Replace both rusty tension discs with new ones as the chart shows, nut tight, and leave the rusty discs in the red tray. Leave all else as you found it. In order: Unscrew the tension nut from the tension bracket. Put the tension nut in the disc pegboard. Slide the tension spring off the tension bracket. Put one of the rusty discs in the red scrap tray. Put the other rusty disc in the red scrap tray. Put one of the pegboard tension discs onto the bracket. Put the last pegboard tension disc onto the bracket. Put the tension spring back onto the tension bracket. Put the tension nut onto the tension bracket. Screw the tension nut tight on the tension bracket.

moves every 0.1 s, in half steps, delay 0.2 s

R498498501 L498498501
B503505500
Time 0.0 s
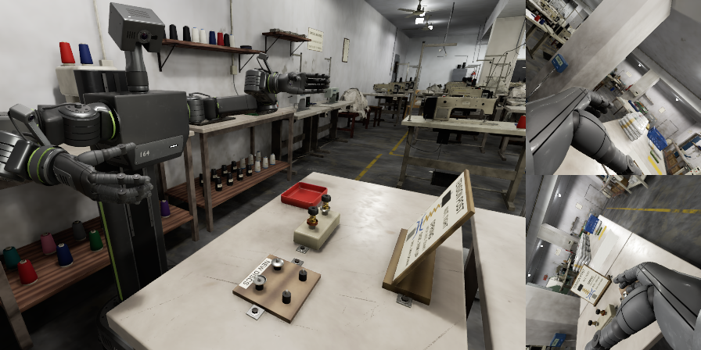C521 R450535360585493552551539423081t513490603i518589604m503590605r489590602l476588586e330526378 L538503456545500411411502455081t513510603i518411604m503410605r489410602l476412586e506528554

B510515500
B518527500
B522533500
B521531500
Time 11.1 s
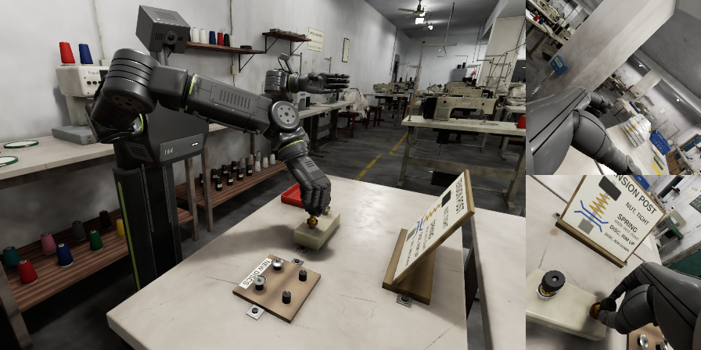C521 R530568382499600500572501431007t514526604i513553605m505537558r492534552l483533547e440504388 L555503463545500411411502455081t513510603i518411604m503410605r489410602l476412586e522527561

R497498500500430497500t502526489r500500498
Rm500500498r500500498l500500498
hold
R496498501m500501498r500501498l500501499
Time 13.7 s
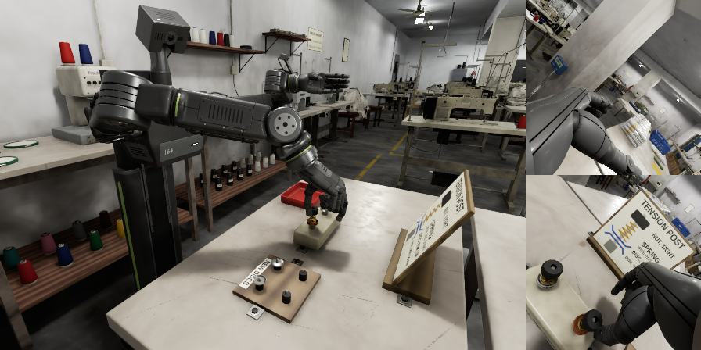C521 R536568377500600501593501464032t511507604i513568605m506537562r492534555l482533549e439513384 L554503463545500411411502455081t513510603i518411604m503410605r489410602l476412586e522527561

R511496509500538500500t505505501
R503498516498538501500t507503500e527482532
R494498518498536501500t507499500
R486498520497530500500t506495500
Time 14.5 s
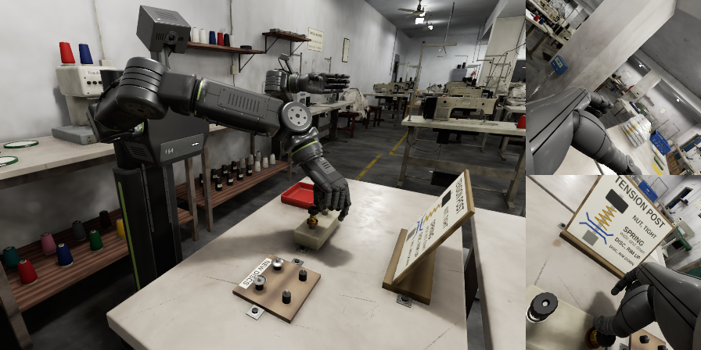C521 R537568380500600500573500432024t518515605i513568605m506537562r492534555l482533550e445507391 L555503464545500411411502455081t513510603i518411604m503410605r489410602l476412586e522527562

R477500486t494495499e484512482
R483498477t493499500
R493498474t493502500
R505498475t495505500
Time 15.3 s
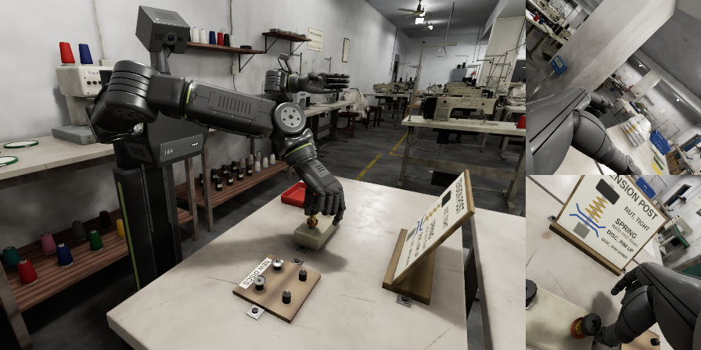C521 R534568375500600500573500431033t508507604i513568605m506537562r492534555l482533550e442509388 L555503463545500411411502455081t513510603i518411604m503410605r489410602l476412586e522528561

R516498518t506504500
R508498525t507501500
R498500528t507497501
R487500527t507493501
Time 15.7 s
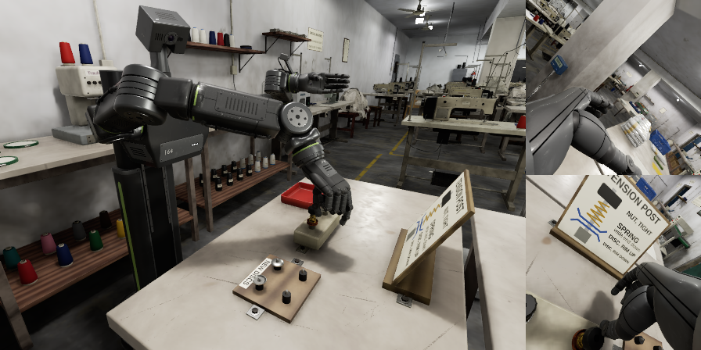C521 R538567376500600500573500431022t508518603i513568605m506537562r492534555l482533550e445510390 L555503463545500411411502455081t513510603i518411604m503410605r489410602l476412586e522528561

R479500521t505489501
R472500511t501487501
R470500499t497489501
R473500487t496492500
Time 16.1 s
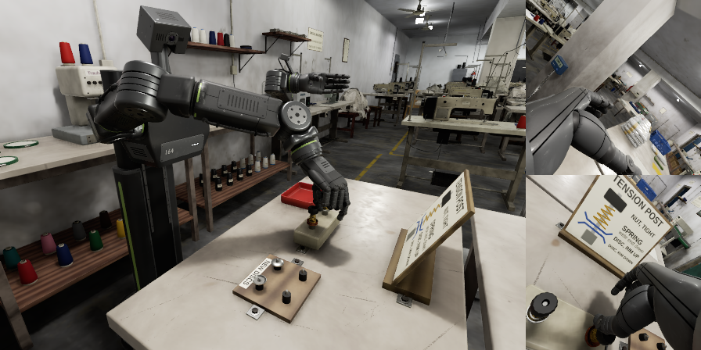C521 R537567380500600500573500431024t518516604i513568605m506537562r492534555l482533550e445509390 L555503464545500411411502455081t513510603i518411604m503410605r489410602l476412586e522528562

R482500479t494496500
R491498474t493500500
R500498476t494503500
R510498478t496506500
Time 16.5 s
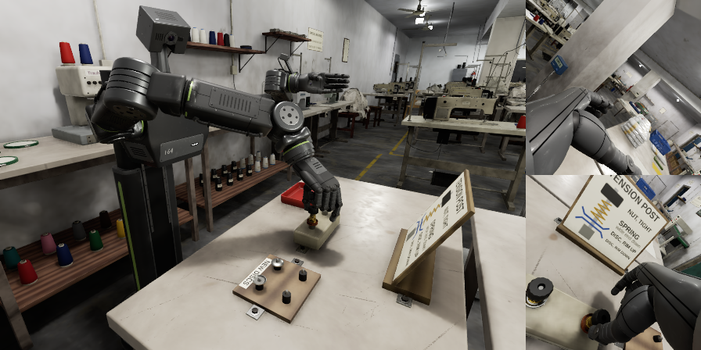C521 R533568378500600500573500431036t516504604i513568605m506537562r492534555l482533550e441508388 L555503464545500411411502455081t513510603i518411604m503410605r489410602l476412586e522528561

R518500487t498507500
R523498496t500508500
R522498507t503508500
R518498518t505507500
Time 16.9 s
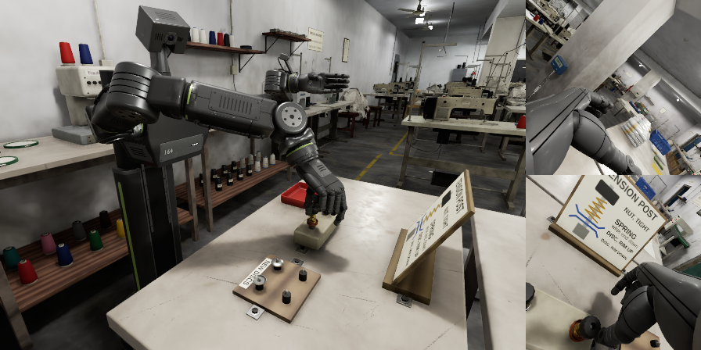C521 R535567374500600500573500431033t508506604i513568605m506537562r492534555l482533550e442509388 L555503463545500411411502455081t513510603i518411604m503410605r489410602l476412586e522528561

R511498525t507504501
R502500530t508500501
R491500529t508495501
R480500523t506491501
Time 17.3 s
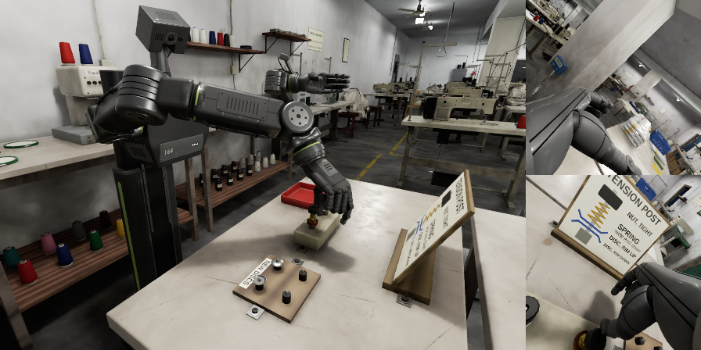C521 R538567376500600500573500431020t509519604i513568605m506537562r492534555l482533550e445510390 L555503463545500411411502455081t513510603i518411604m503410605r489410602l476412586e522528561

R474500512t502488501
R470500502t498489501
R475500495t496491500
Rt494494500
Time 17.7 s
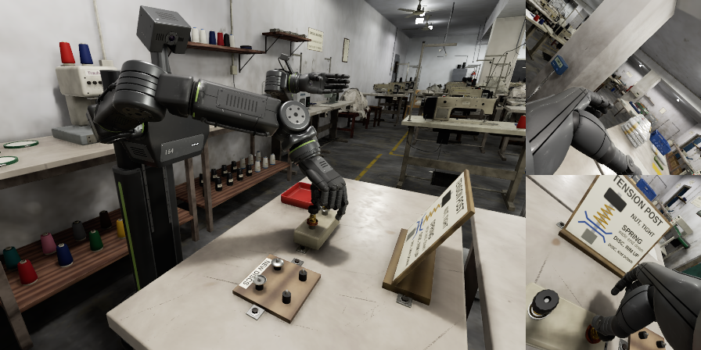C521 R536567380500600500573500431026t519514605i513568605m506537562r492534555l482533550e444509390 L555503464545499411411502455081t513510603i518411604m503410605r489410602l476412586e522528562

Rt493498499
Rt494501500
Rt495503500
Rt496504500
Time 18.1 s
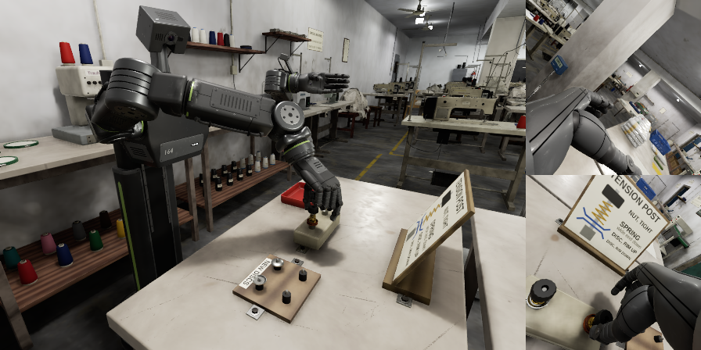C521 R533567379500600500573500431035t515505604i513568605m506537562r492534555l482533550e442508388 L555503463545500411411502455081t513510603i518411604m503410605r489410602l476412586e522528561

Rt497506500
Rt498506500
R497498500t499507500
Rt499508499
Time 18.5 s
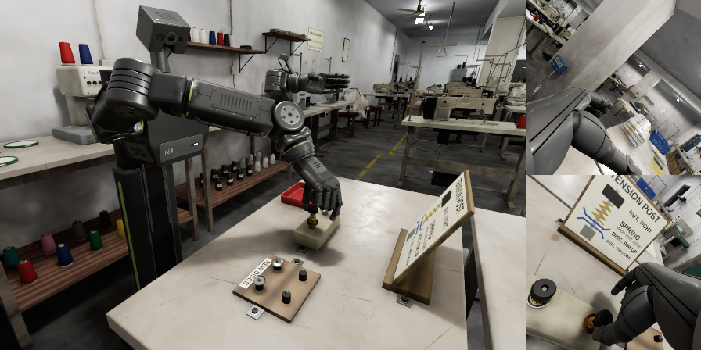C521 R533567379500600500573500431034t511506604i513568605m506537562r492534555l482533550e442508388 L555503463545500411411502455081t513510603i518411604m503410605r489410602l476412586e522528561

Rt500508499
R496498495t500509499
R494498487t501509500
R496498480t501510500
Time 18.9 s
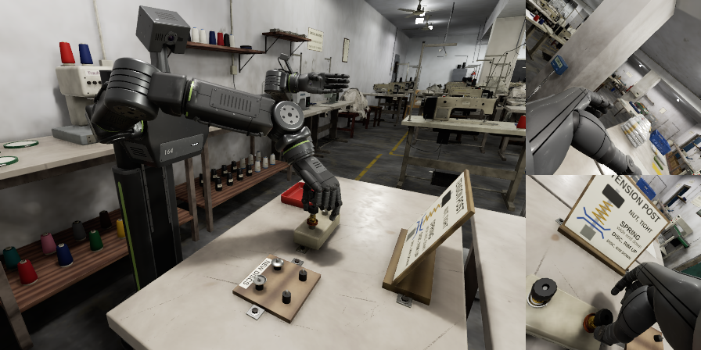C521 R533567380500600500573500431032t511507604i513568605m506537562r492534555l482533550e442508388 L555503463545500411411502455081t513510603i518411604m503410605r489410602l476412586e522528561

R500498476t502510500
R507498478t503511499
R515498484
R520498493t505507500
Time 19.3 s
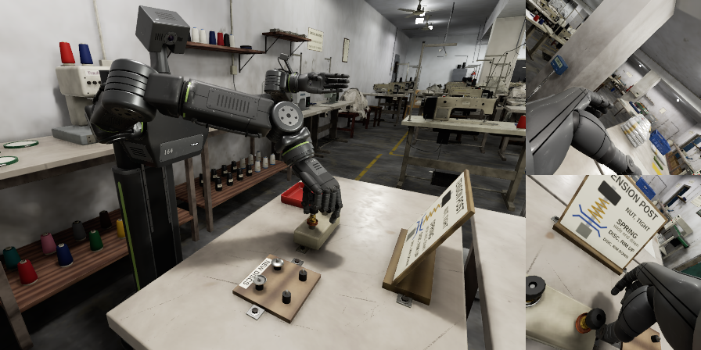C521 R533567376500600500573500431029t509511604i513568605m506537562r492534555l482533550e441508387 L554503463545500411411502455081t513510603i518411604m503410605r489410602l476412586e522528561

R523498502t504503500
R519498510t504500501
R516498518t504497501
R508498522t503494501
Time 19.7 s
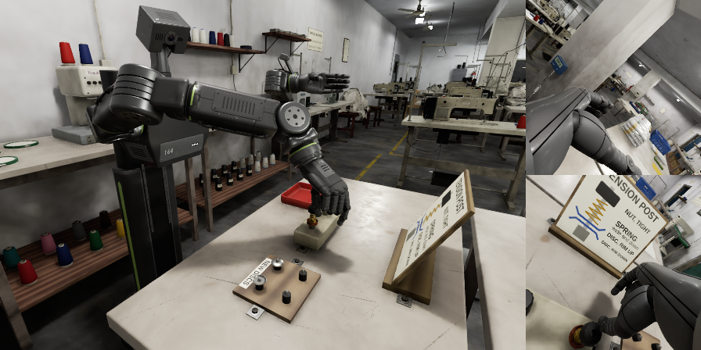C521 R536567375500600500573501431020t512520604i513568605m506537562r492534555l482533550e443510389 L555503463545500411411502455081t513510603i518411604m503410605r489410602l476412586e522528561

R498500525t502493501
R488500523t501491500
R480500517t499490500
R474498509t497490500
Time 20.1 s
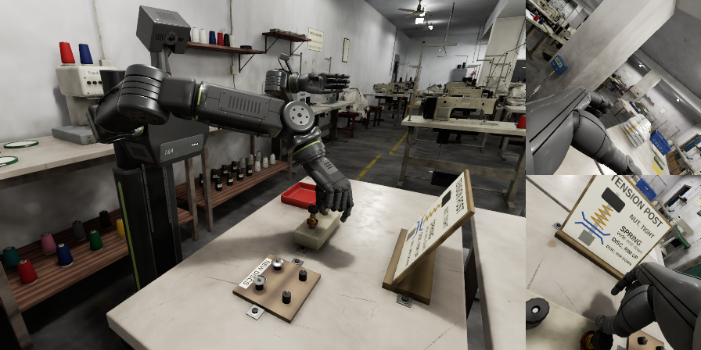C521 R538567378500600500573500431021t516518604i513568605m506537562r492534555l482533550e446510391 L555503463545500411411502455081t513510603i518411604m503410605r489410602l476412586e522528561

R472498501t496492500
R474498491t495495500
R479498481t494498500
R488498476t494501500
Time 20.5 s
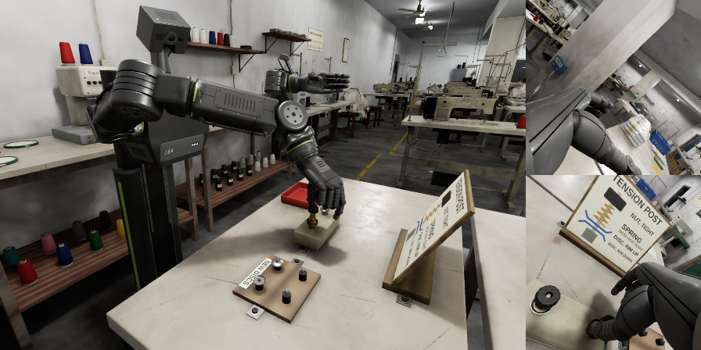C521 R535567380500600500573500431032t517507604i513568605m506537562r492534555l482533550e443508389 L555503464545499411411502455081t513510603i518411604m503410605r489410602l476412586e522528562

R496498474t495503500
R504498478t498505500
R513498484t500506500
R519498491t502505500
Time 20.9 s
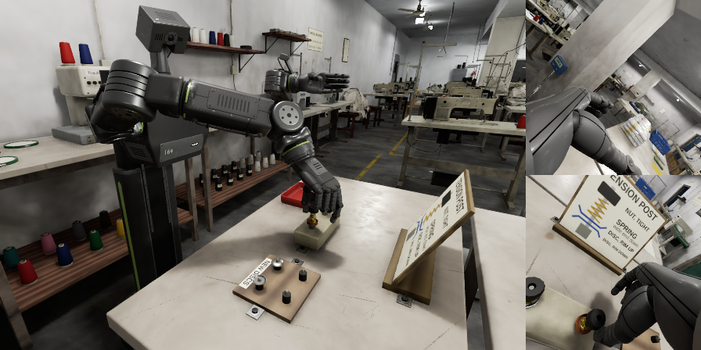C521 R533567376500600500573500431034t509506604i513568605m506537562r492534555l482533550e441508387 L555503463545500411411502455081t513510603i518411604m503410605r489410602l476412586e522528561

R521500500t503504500
R519500510t504503500
R517500520t505502500
R508500525t506499501e516496515
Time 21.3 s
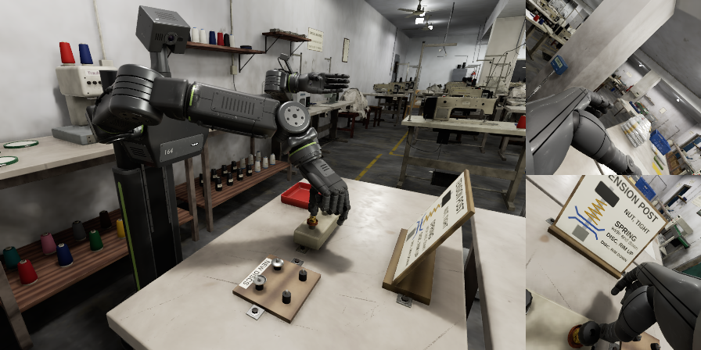C521 R536567374500600500573500431027t508513604i513568605m506537562r492534555l482533550e443510389 L555503463545500411411502455081t513510603i518411604m503410605r489410602l476412586e522528561

R498500528t506496501
R488498526t504492501
R479498518t501491501
R474498509t499492500
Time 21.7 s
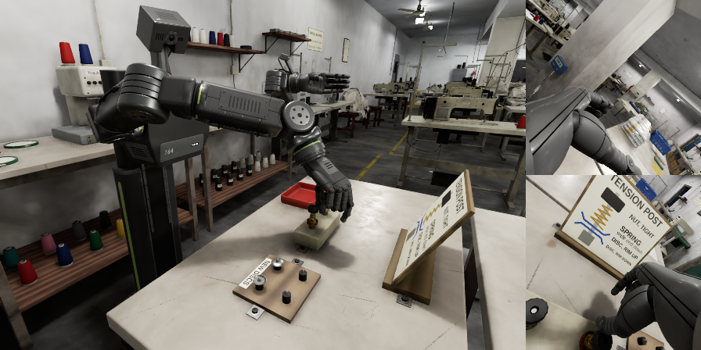C521 R538567378500600501573501432022t516517604i513568605m506537562r492534555l482533550e446510391 L555503463545500411411502455081t513510603i518411604m503410605r489410602l476412586e522527561

R473500499t497494500
R477500491
R480498483t495500500
R487498479
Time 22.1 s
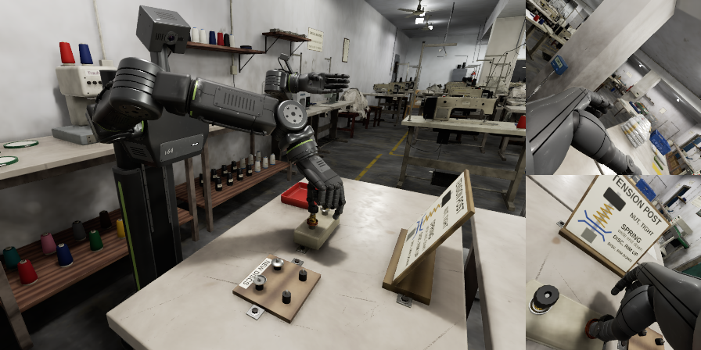C521 R535567380500600500573500431033t516507605i513568605m506537562r492534555l482533550e443508390 L555503464545500411411502455081t513510603i518411604m503410605r489410602l476412586e522527562

R496498477t496505500
R504500478t498507500
R514500483t500507500
R519498491t502506500
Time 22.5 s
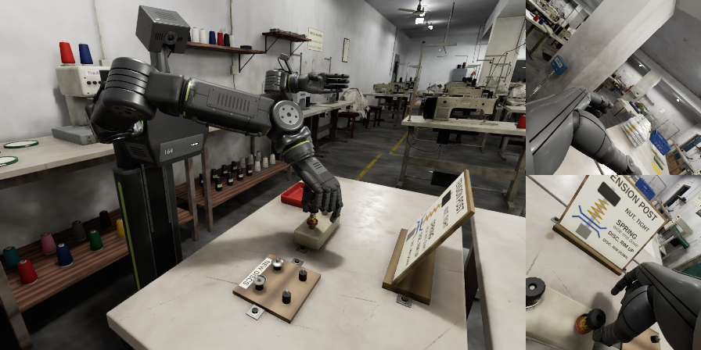C521 R533567376500600500573500431034t510506605i513568605m506537562r492534555l482533550e441508388 L555503463545500411411502455081t513510603i518411604m503410605r489410602l476412586e522527561

R523498502t503505500
R520500511t504503500
R516500518t505501500
R508500525t506498500
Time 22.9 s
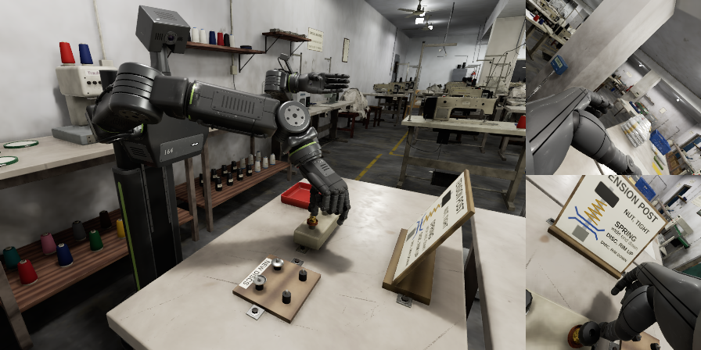C521 R536567374500600501573501431025t508514604i513568605m506537562r492534555l482533550e443509389 L555503463545500411411502455081t513510603i518411604m503410605r489410602l476412586e522527561

R498498528t505495500
R488498526t503492500
R479498518t501491501
R468500515t498492501
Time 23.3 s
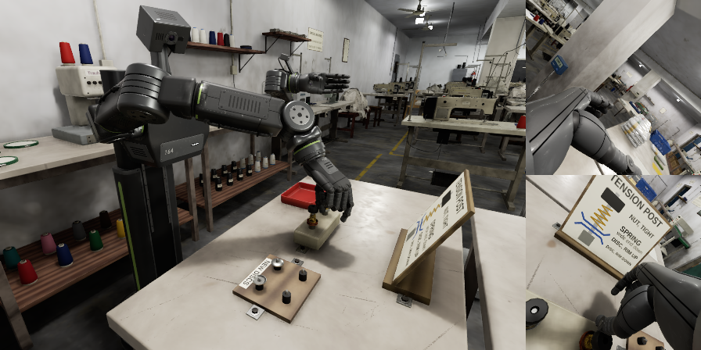C521 R538567378500600500573501431022t516518604i513568605m506537562r492534555l482533550e446510391 L555503463545500411411502455081t513510603i518411604m503410605r489410602l476412586e522527561

R455498518
R453498516t495497500
R465498512t497500500
Rt498502500
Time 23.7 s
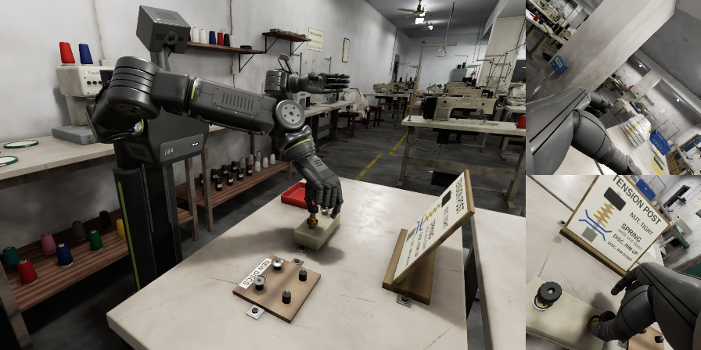C521 R533567381500600500573500431031t515509605i513568605m506537562r492534555l482533550e442507389 L555503463545500411411502455081t513510603i518411604m503410605r489410602l476412586e522527562

Rt499503500
hold
hold
Rt500502500i500498500
Rt500505500i500495500
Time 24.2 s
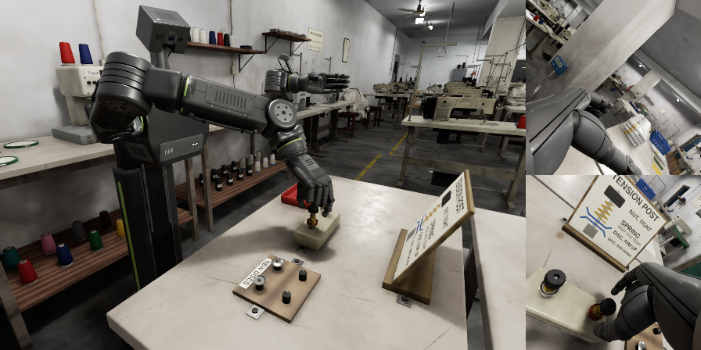C521 R530567382500600500573500431029t513511605i513568605m506537562r492534555l482533550e439505387 L555503463545500411411502455081t513510603i518411604m503410605r489410602l476412586e522527561

Ri500495500
Rt500505500i500495500
Rt500504500i500495500
Rt500504500i500495500
Rt500504500i500495500
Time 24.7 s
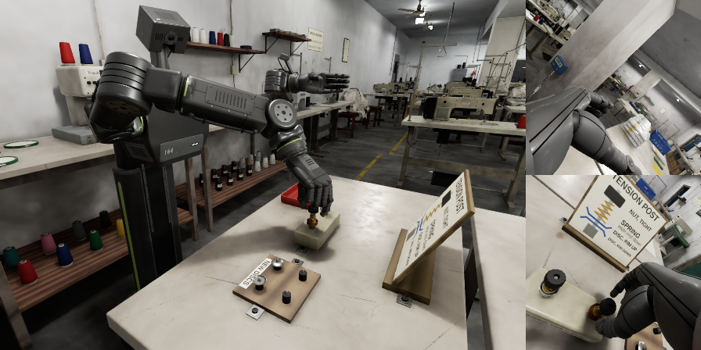C521 R530567382500600500573500431022t513515605i513563605m506537562r492534555l482533550e439505387 L555503463545500411411502455081t513510603i518411604m503410605r489410602l476412586e522527561

Rt500505500i500495500
Rt500505500i500495500
Rt500505500i500495500
Rt500505500i501494500
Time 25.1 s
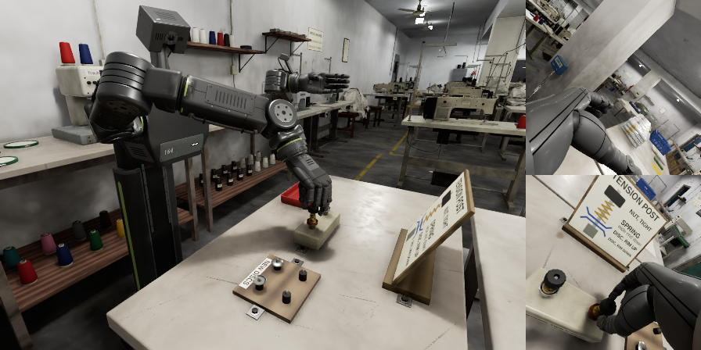C521 R530567382500600500573500431014t513520605i513557605m506537562r492534555l482533550e439505387 L555503463545500411411502455081t513510603i518411604m503410605r489410602l476412586e522527561

Rt500502499i500497499
Rt500506498i501493498m500500499r500500499l500500499
Rt500508497i501492497m500500497r500500497l500500498
Rt500509498i501492498l501500498
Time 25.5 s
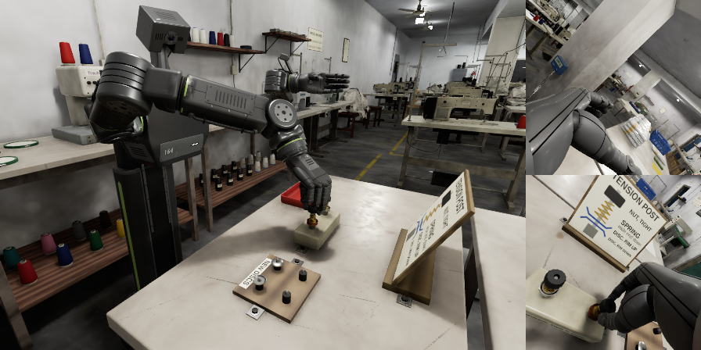C521 R530567382500600500573500431010t513523605i513554606m506537562r492534555l482533550e439505387 L555503463545500411411502455081t513510603i518411604m503410605r489410602l476412586e522527561

Rm500500497l501500498
Rm500500497r500500498l501500498
Ri501492498r500500498
hold
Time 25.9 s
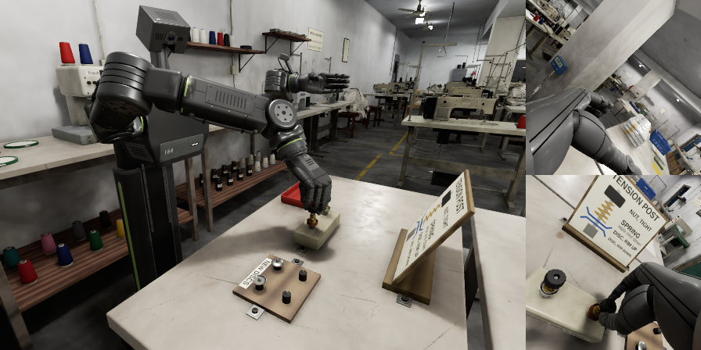C521 R530567382500600500573500431009t513524604i513553605m506537559r492534553l482533548e439505387 L555503463545500411411502455081t513510603i518411604m503410605r489410602l476412586e522527561

Rt500507498m500500497r500500498l500500498
hold
R498494501
R498486501
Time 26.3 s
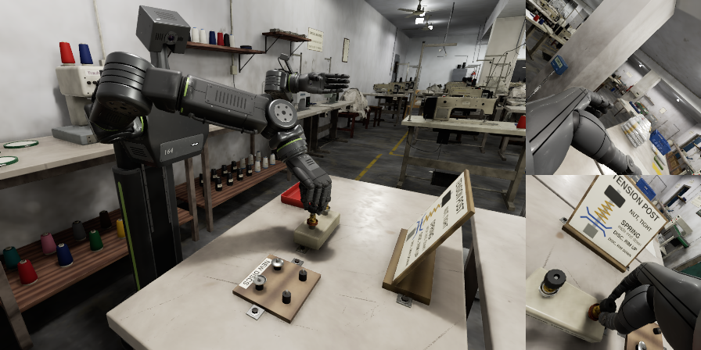C521 R530567382500600500573500431009t513524604i513553606m506537556r492534550l482533545e439505387 L555503463545500411411502455081t513510603i518411604m503410605r489410602l476412586e522527561

R497478500
R497478500
R497482500r500501499l500501499
hold
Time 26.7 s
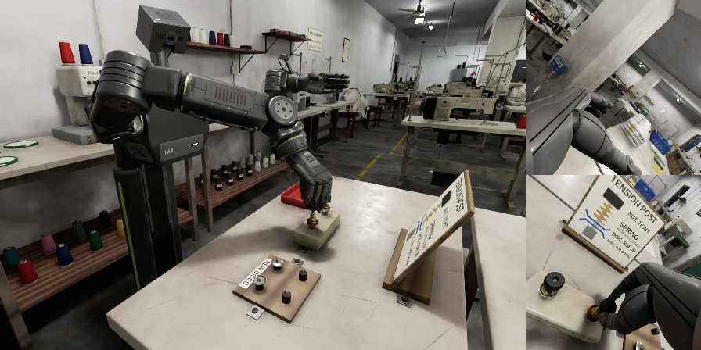C521 R530565382500600500573500431009t513524604i513553606m506537555r492533550l482533545e439505387 L555503463545500411411502455081t513510603i518411604m503410605r489410602l476412586e522527561

hold
hold
hold
R495492494500502500500r500501499
R493488482500504500500
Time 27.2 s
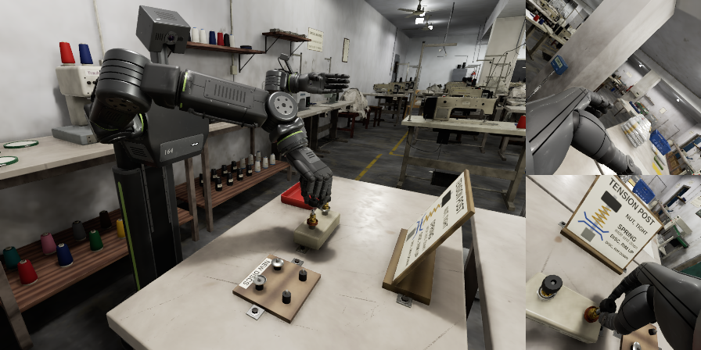C521 R530563382500600500573500431009t513524604i513553606m506537555r492534549l482534544e439504387 L555503463545500411411502455081t513510603i518411604m503410605r489410602l476412586e522527561

R485488458500510500500
R477496433500518500500e489502491
R469508406500530500500
R466520390499538498500
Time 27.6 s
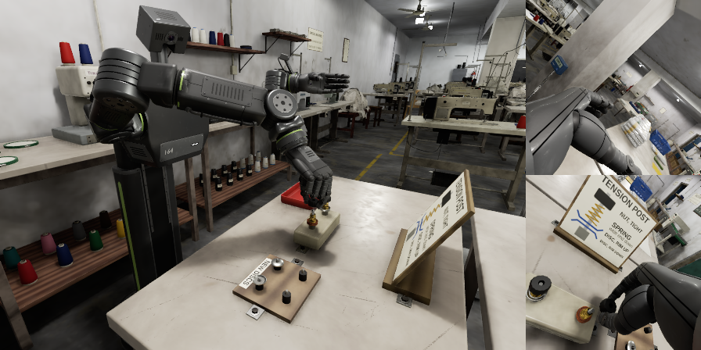C521 R529562378500600500570500429009t513524604i513553606m506537555r492535548l482534544e438504387 L555503463545500411411502455081t513510603i518411604m503410605r489410602l476412586e522527561

R463534381499542498500e495542478
R465544385499540498500e500550479
R470554410498534501500e507550486
R476556436498526501500
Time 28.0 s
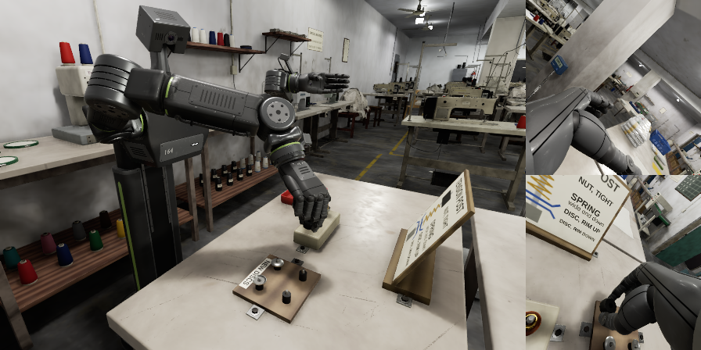C521 R524566360500600500554500416009t513524604i513553606m506537555r492535548l482534544e435507384 L555503463545500411411502455081t513510603i518411604m503410605r489410602l476412586e522527561

R486548465498516501500
R493534485
R497518497
hold
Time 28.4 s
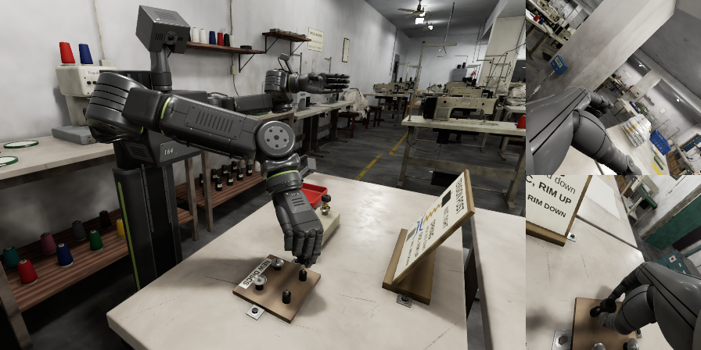C521 R520575349500600500541500409009t513524604i513553606m506537555r492535548l482534544e436514382 L555503463545500411411502455081t513510603i518411604m503410605r489410602l476412586e522527561

hold
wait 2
R498502501
R498504501
R498508501
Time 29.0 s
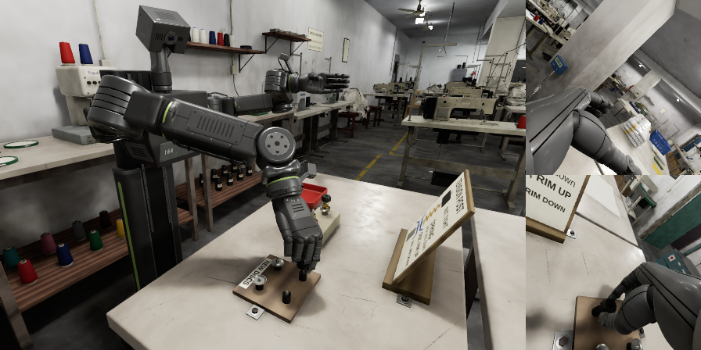C521 R520576349500600500541500409009t513524604i513553606m506537555r492535548l482534544e437515382 L555503463545500411411502455081t513510603i518411604m503410605r489410602l476412586e522527561

R498508501
R497510500
R497508500
R497506500
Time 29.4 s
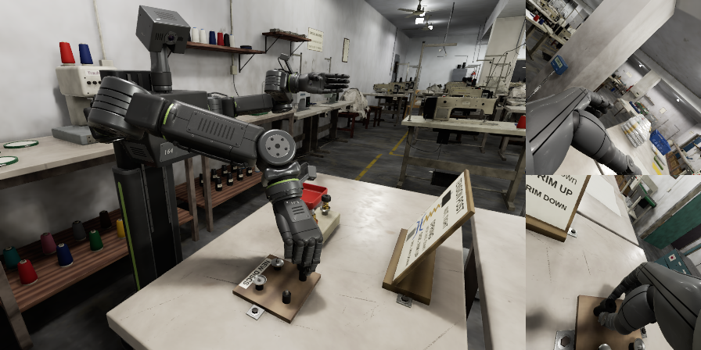C521 R520578349500600500541500409009t513524604i513553606m506537555r492535548l482534544e437516382 L555503463545500411411502455081t513510603i518411604m503410605r489410602l476412586e522527561

hold
hold
hold
R497498503500502497500t501505499i501493498
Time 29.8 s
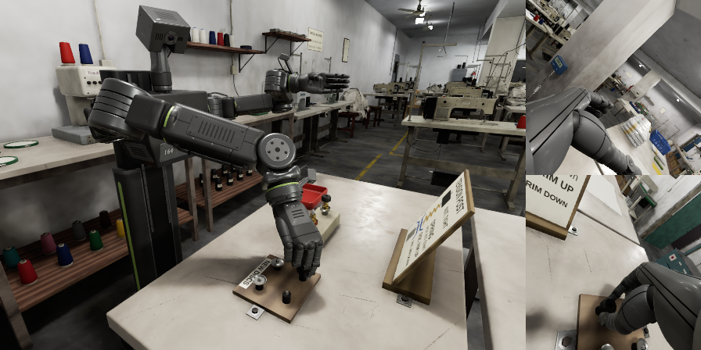C521 R520579349500600500541500409009t513524604i513553606m506537555r492535548l482534544e437516382 L555503463545500411411502455081t513510603i518411604m503410605r489410602l476412586e522527561

Rt500502500i500498500
R496498501502502496500t500499500i500501500
Rt500499500i500502500
R497498500502500496500t500498500i500502500
Rt500498500i500502500
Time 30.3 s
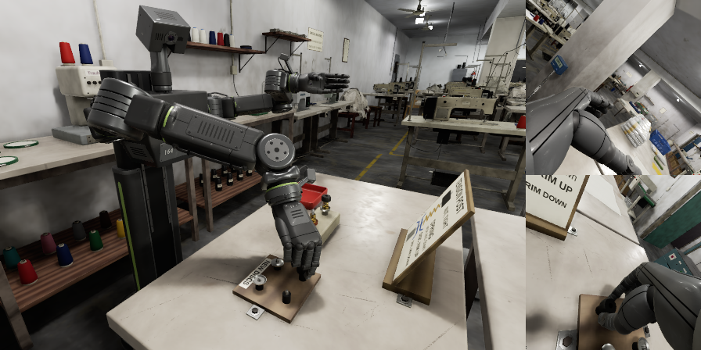C521 R520579349501600500540500408010t513523605i513554606m506537555r492535548l482534544e437516382 L555503463545500411411502455081t513510603i518411604m503410605r489410602l476412586e522527561

R498490501500502497500t500495500i500507500m500500501r500500501l500500501
R497480503500502497500m500499503
R496464511501504492500m500500505r500499505l500499504
R496452522504506483500m499500505
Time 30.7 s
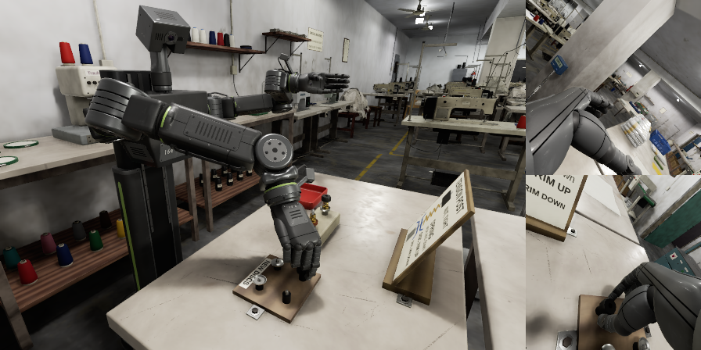C521 R520579349503600501540500408014t513520605i513557606m506537555r492535548l482534544e436516381 L555503463545500411411502455081t513510603i518411604m503410605r489410602l476412586e522527561

R497450542506510474500m499500505r500499503
R499454557507512465500r500500502
R498466565509514461500m500500502r500500502l500500501
R498476568510516457500
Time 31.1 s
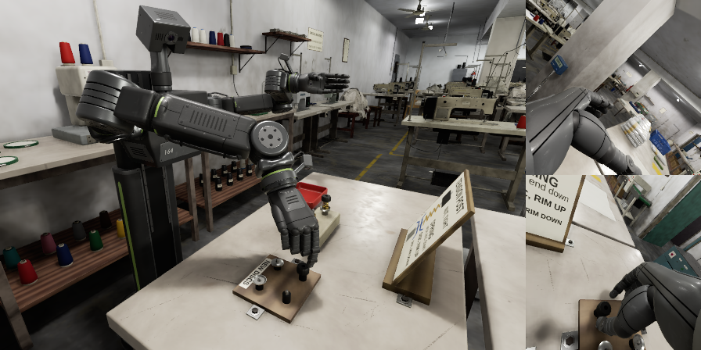C521 R520572352511599502536498407020t513517605i513562606m505536560r492534553l482533548e432512380 L555503463545500411411502455081t513510603i518411604m503410605r489410602l476412586e522527561

R501484568510516457500r500500502l500500501
R502488570510516457500l501500501
R503492571510514457500l501500502
R505498573510514457500
